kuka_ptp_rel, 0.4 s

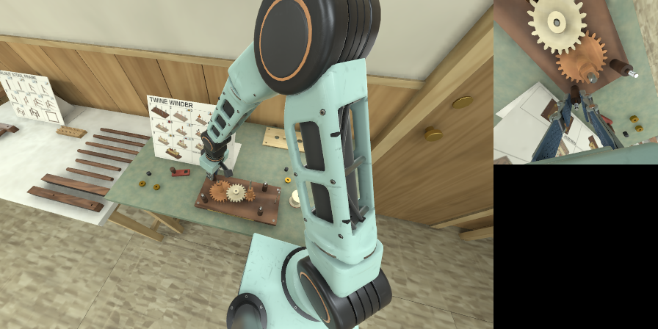R joints -38 33 16 118 -13 16 -9, 314 402 72, 8 25 -97, -95 31 0, 21. Torso joints 387. Base. Camera -11 155 692, 55 16 -82, 27 -96 0

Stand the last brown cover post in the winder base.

PTP_REL {A1 0.07, A2 0.43, A3 -0.09, A4 0.04, A5 -0.13, A6 -0.51, A7 -0.09}
GRIP(32.1)
